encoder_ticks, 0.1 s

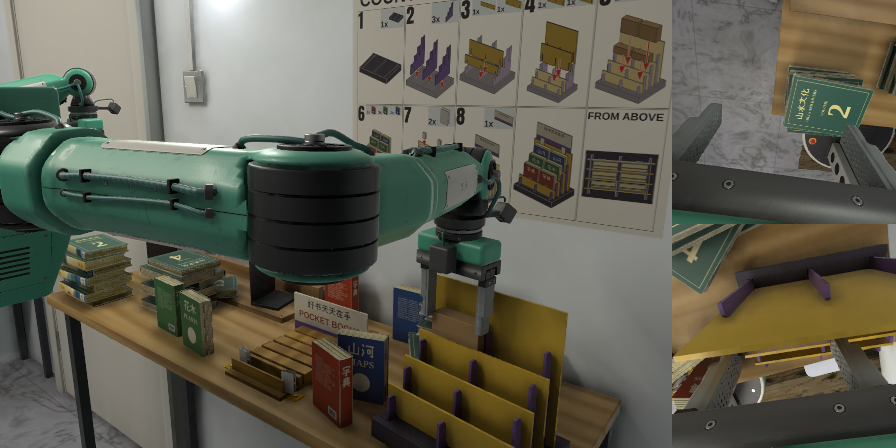R joints 93 82 -95 98 90 -86 21, 508 -559 964, 1 1 -100, -8 -100 -1, 82. L joints 133 85 -118 114 -81 102 -151, 442 490 1096, 1 0 -100, 0 -100 0, 110. Torso joints 627. Base. Camera -147 -945 1283, 70 67 -24, 69 -73 -1
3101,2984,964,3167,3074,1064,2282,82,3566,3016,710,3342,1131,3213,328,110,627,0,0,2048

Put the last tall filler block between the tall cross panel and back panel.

3082,2982,958,3166,3068,1090,2284,76,3566,3016,710,3342,1131,3212,328,110,627,0,0,2048
